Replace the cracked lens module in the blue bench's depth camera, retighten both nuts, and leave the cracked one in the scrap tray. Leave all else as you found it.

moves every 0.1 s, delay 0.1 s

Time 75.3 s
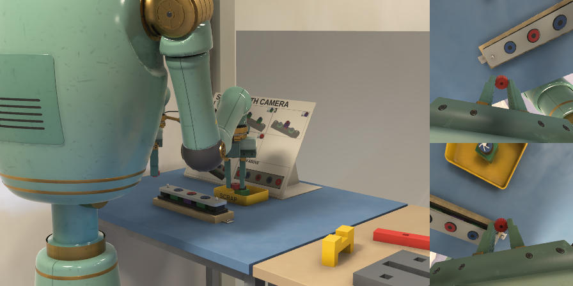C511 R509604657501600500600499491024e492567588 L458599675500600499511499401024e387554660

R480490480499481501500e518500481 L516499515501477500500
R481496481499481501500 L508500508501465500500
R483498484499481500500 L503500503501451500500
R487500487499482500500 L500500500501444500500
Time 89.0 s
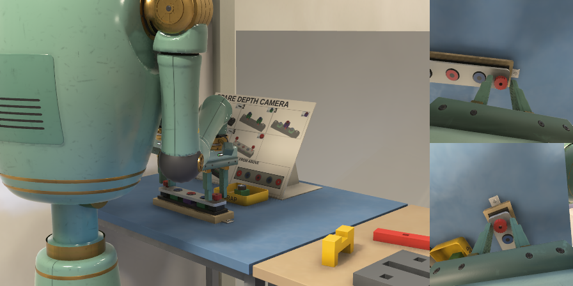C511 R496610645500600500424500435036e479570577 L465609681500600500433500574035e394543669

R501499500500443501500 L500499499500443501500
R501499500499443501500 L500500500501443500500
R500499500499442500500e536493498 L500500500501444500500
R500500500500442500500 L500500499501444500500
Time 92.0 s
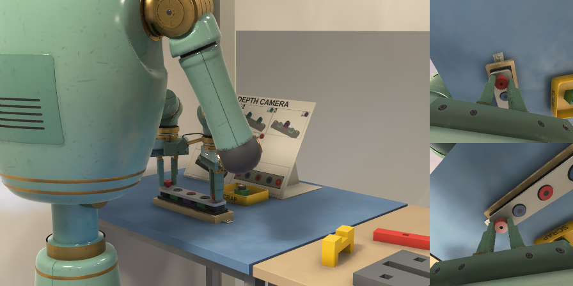C511 R497610645500600500467500594024e509565574 L465609681500600500595500531024e398555652

R499500500500557500500 L499500500500557500500
R499500500501558500500 L499500500500557500500
R499500499501558500500 L499500500499558500500
R499500499501558499500 L499500500499558500500
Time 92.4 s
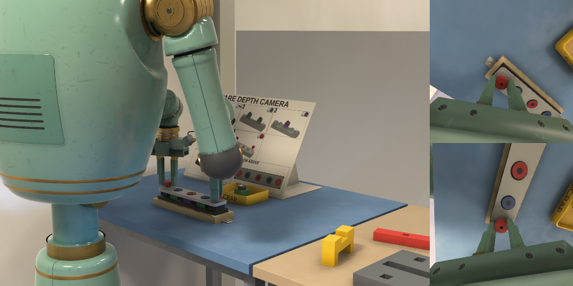C511 R497610645500600500528500596024e498569574 L465609681500600500595500469024e396553657

R499500499501558499500 L499500500499558500500
R499500500500558500500 L499500500500558499500
R499500499500558500500e467500507 L499500500500558499500
R499500499501558499500e481500504 L499500500499558500500
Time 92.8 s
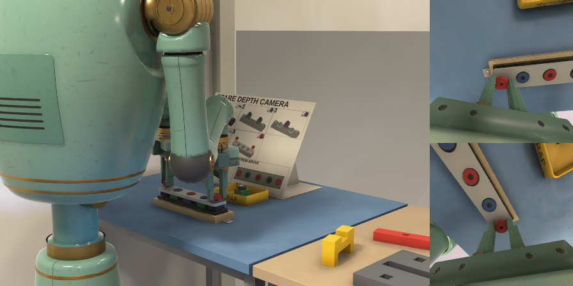C511 R497610645500600500594500535024e483570576 L465609681500600500531500405024e395551661

R499500499501557499500e493500500 L500500500499558500500
R499500499500558499500e500500499 L500500500499558500500
R499500499500558499500e500500500 L500500500499558500500
R499500499500558499500e500500500 L499500500500558500500
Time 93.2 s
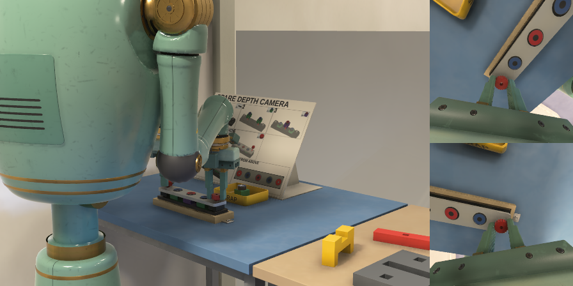C511 R497610645500600500589500455024e478570577 L465609681500600500450500413024e394548664

R499500499500557499500e500500500 L499500500499558499500
R499500499500557500500e502500499 L499500500499558500500
R499500499500558500500e501500500 L499500500500558500500
R499500499500558500500e500500500 L499500500500558500500
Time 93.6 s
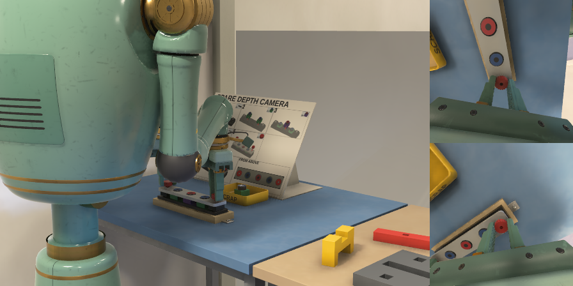C511 R497610645500600500537500407024e478570577 L465609681500600500405500469024e394546667

R499500499500557499500e500500500 L499500500500558500500
R499500499500557499500e502500499 L499500500500558500500
R499500499500557500500e501500499 L499500500500558500500
R499500499500554500511e499500500 L499500500499554500511
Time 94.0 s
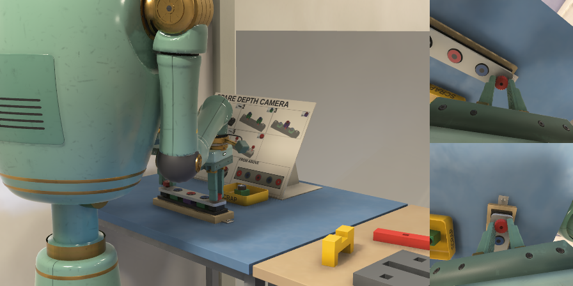C511 R497610645500600500447500415024e478570577 L465609681500600500419500558024e394544669

R499500499500535500500 L499500501499535500500
hold
R500500499500502500500
L501499499500500500500
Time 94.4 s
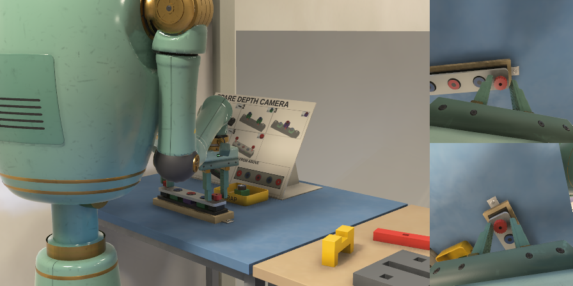C511 R496610645500600500412500452035e476570578 L464609681500600500459500591035e394543670

hold
hold
hold
R500499500500478500500e518501496 L500500500500478500500
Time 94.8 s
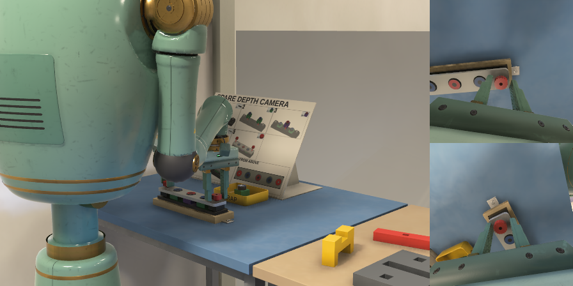C511 R496610645500600500412500452035e476570577 L465609681500600500459500591035e394543670

R501499501500457500500 L500500500501456500500
R501500500500447500500e538500493 L500500499501446500500
R500500500500446501500 L500499499501446500500
R500499500499446501500 L499500500500445500500
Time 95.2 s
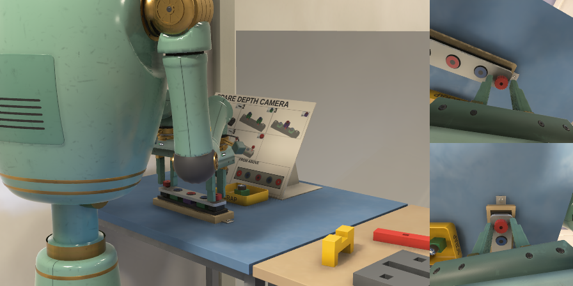C511 R497610645500600500445500417035e486570575 L465609681500600500420500560035e394544669

R500499500499447500500e534494498 L500500500500445500500
R501500500500447500500 L500500500500445501500
R501500500500447501500e523494499 L500499499500445501500
R500499500500446501500e510497500 L500499499501445501500
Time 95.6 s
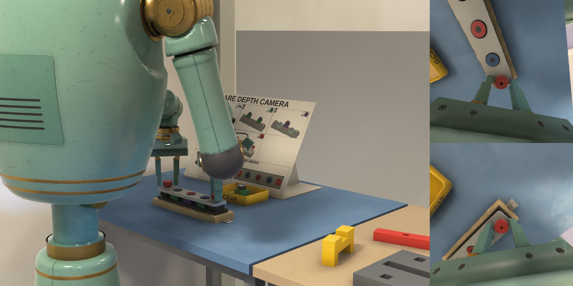C511 R497610645501600500529500404035e500568574 L465609681500600500403500476035e394546667

R499499500499446501500e502500500 L500500500501446500500
R499499500499447500500e500500500 L499500500501446500500
R500500500500447500500e502499499 L499500499500445500500
R500500500500446500500e499500499 L500499499500445501500
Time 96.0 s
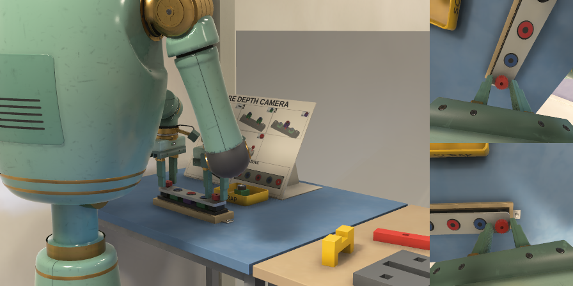C511 R496610645500600499587499451035e503567575 L465609681500600500448500414035e394548665

R500500499499446500500e498501499 L500499500500445501500
R500499500499447500500e500500500 L500500500500446500500
R500499500500447501500e500500500 L500500500501446500500
R500500500500446501500e500500499 L500500499501445500500
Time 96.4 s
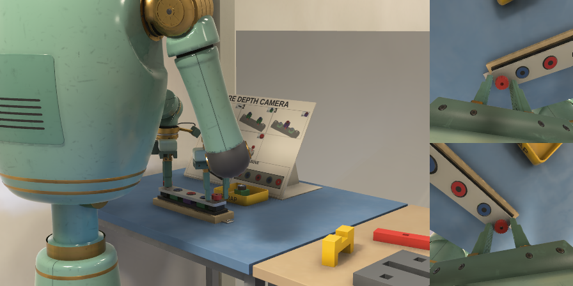C511 R497610645501600500599499517035e503567574 L465609681500600500515500401035e395550662

R500500499499446500500e499500500 L500500499500445501500
R500500499499446500500e500500500 L500499499500445500500
R499499500499446500500e501500500 L500500499500446500500
R500500500500446500500e499501500 L500500500501446501500
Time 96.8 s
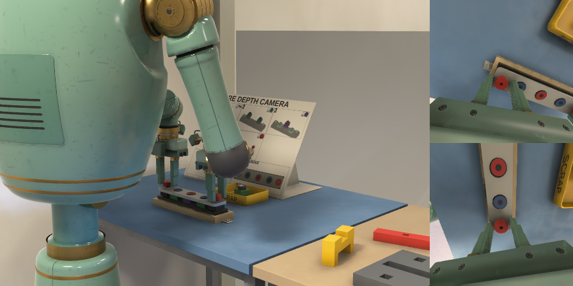C511 R497610645500600500559500581035e503567574 L465609681500600500581500441035e396552658

R500499500500447500500e505499500 L500500500500445501500
R500500500499447500500 L500499500501445500500
R500499500499450500500 L500500499501449500500
R500499500500468500500 L500500499501467500500
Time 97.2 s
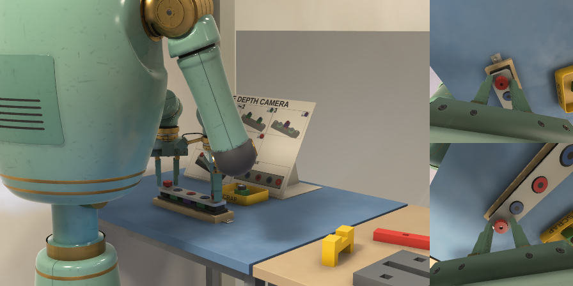C511 R496610645500600500485500599035e507567574 L465609681500600500599500516035e397555654

R500499500500488501500 L500500500
L500499500
R500500500500500500465 L500499500500501500465
hold
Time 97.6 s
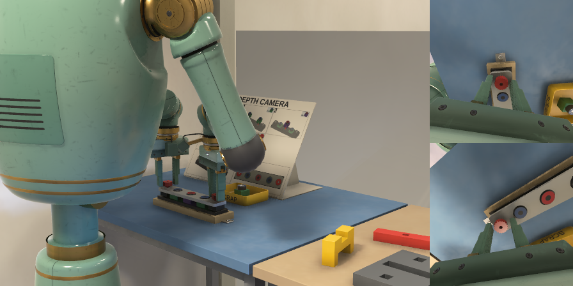C511 R497610645500600500458500591035e511565575 L465609681500600500590500544035e398556651

hold
hold
hold
hold
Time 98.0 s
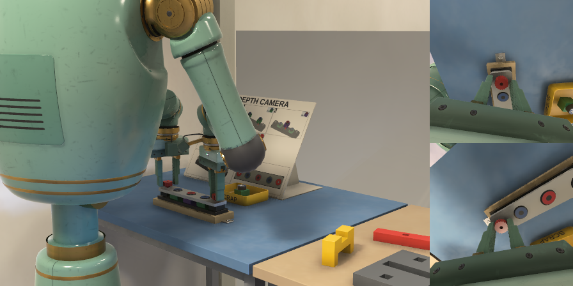C511 R497610645500600500457500590024e511565575 L465609681500600500590500543024e398556651

hold
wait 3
R499500500500523500500 L500500500500522500500
R499500500501546500500 L499500500500543500500e495494513
R499500500501557500500 L499500500499553500500
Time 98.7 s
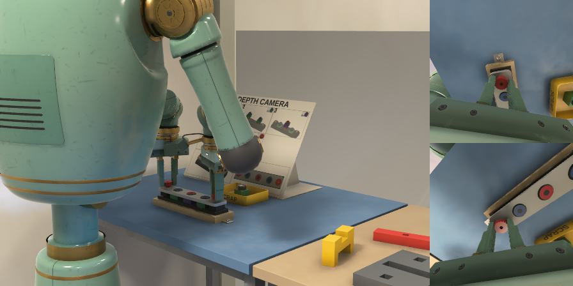C511 R497610645500600500477500597024e510565575 L465609681500600500597500524024e398556652

R499500500501558500500 L499500500499554500500
R499500500501558500500 L499500500499555500500
R499500500501558500500 L499500500499555500500
R499500500501558500500 L499500500499555500500
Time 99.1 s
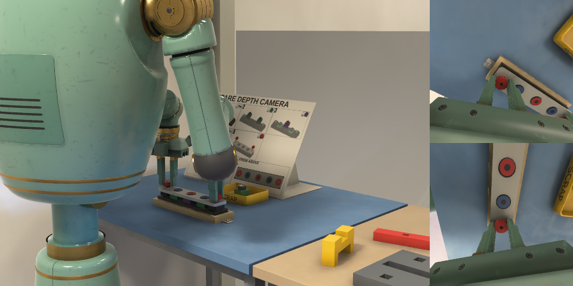C511 R497610645500600500547500588024e497569574 L465609681500600500590500457024e396553657

R499500500501558499500 L499500500500555499500
R499500499501558499500 L499500500499555499500
R499500499501558499500e471500505 L500500500499554500500
R499501499500558499500e487500502 L500500500499554500500
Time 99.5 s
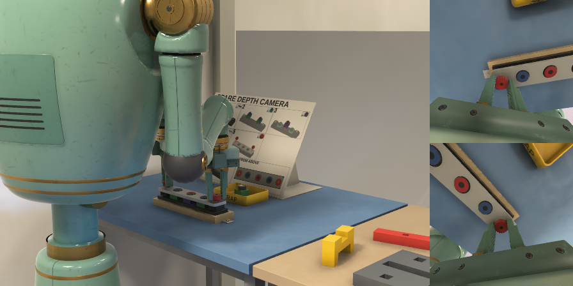C511 R497610645500600500599500515024e481570577 L465609681500600500524500403024e395551661

R499501499500558499500e497500501 L500500500499555500500
R499500499500558499500e500500499 L499500500499555500500
R499500499500558499500e500500499 L499500500499555499500
R499500499500558499500e500500500 L499500500499555500500
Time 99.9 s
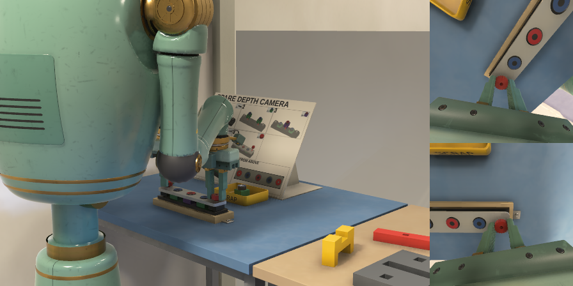C511 R497610645500600500584500445024e478570577 L465609681500600500456500410024e394548664

R499500499500558499500e500500500 L499500500500555500500
R499500499500557499500e502500499 L499500500500554500500
R499500499500557500500e501500499 L499500500500554500500
R499501499500558500500e500500500 L499500500499555500500
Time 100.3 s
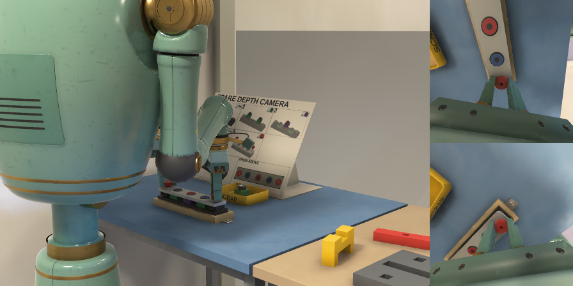C511 R497610645500600500517500401024e478570577 L465609681500600500405500467024e394546667

R499501499500558500500e500500500 L499500500499555500500
R499501499500558500500e501500499 L499500500500555500500
R499501499500557500500e501500499 L499500500500555500500
R499501499500557499500e499500499 L499500500500555500500
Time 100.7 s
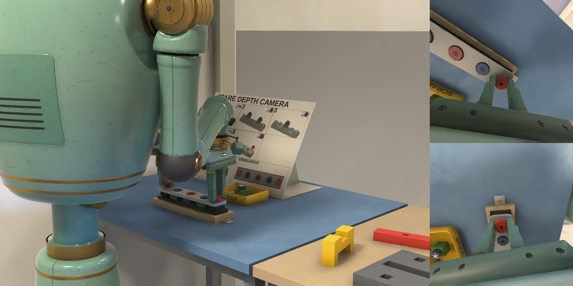C511 R497610645500600500431500428024e478570577 L465609681500600500415500553024e394544669

R499501499500554499511e501501499 L499500500499551500511
R499501499500535500500e503501498 L499500500499533500500
R500500499500514500500
hold
